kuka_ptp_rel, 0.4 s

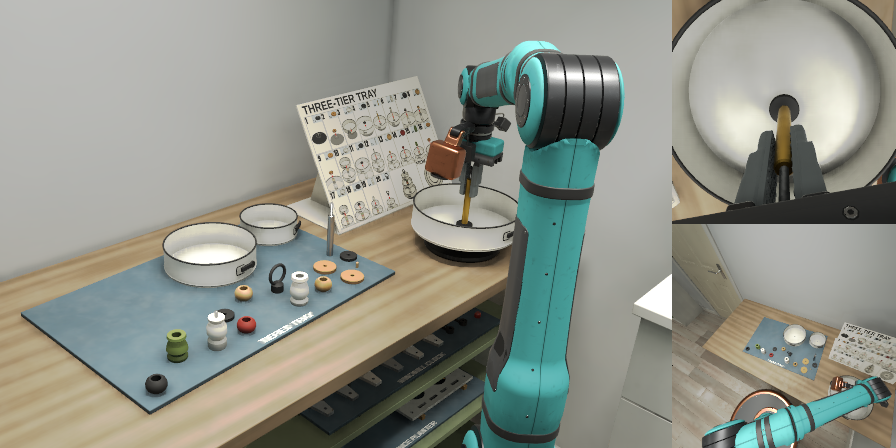R joints 0 -1 109 0 72 -142, 631 -1 883, 0 0 -100, -62 -79 0, 13. Camera -835 310 1497, 90 -2 -43, 0 -100 4

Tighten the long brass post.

PTP_REL {A1 -0.04, A2 0.15, A3 -0.13, A4 -0.09, A5 0.07, A6 48.19}
GRIP(0.0)
